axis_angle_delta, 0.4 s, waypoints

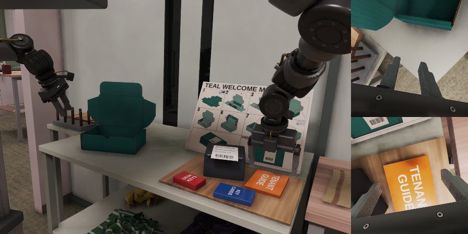R 354 -576 57, 26 -12 -96, -40 -92 0, 108. L 526 190 143, 41 -18 -90, -91 2 -42, 34. Base. Camera -385 -404 350, 96 16 -22, 17 -99 3

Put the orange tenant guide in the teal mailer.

right position: 0.0 0.0 -3.2; rotation: -0.65 -0.74 -0.18 0.3
left position: 0.0 0.0 0.0
base: 0.0 0.0 0.0
